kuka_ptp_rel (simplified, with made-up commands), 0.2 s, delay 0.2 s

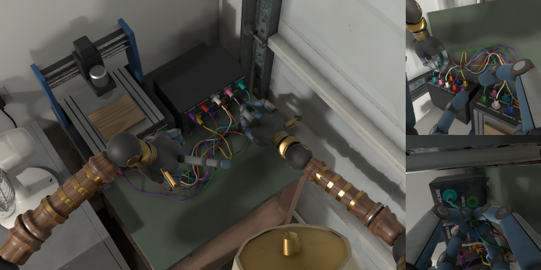R joints 45 45 -88 84 3 -17 -88, 912 -73 882, 85 45 -27, -51 59 -62, 8, tips 0 -14 177, 14 0 177, 0 13 177, -14 0 177. L joints 62 70 -81 124 77 -77 41, 642 158 1060, 28 -43 -86, -90 20 -40, 32, tips 0 26 163, 146 0 158, 0 -26 163, -146 0 158. Torso joints 354. Base. Camera 4 114 2301, 50 -2 -87, -9 -100 -3

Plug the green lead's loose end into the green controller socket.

R: PTP_REL {A1 -0.25, A2 0.35, A3 -0.25, A4 -0.89, A5 0.24, A6 1.40, A7 0.13}
R: GRIP(0.0)
L: GRIP(32.3)
